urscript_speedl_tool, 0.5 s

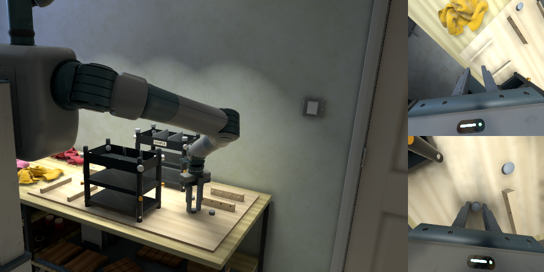R -10 700 1398, -1 100 0, 82 1 57, 38. L -691 497 1550, 0 100 0, 87 0 49, 34. Base. Camera 1511, 1 26 97, 100 -5 0

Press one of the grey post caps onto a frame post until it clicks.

speedl(in_tool([0.000, 0.000, -0.005, -0.01, 0.00, 0.01]), a=5) # right
rq_move(255) # right
speedl(in_tool([0.000, 0.000, 0.000, 0.00, 0.00, 0.00]), a=5) # left
rq_move(187) # left
set_base([0.000, 0.000, 0.000])
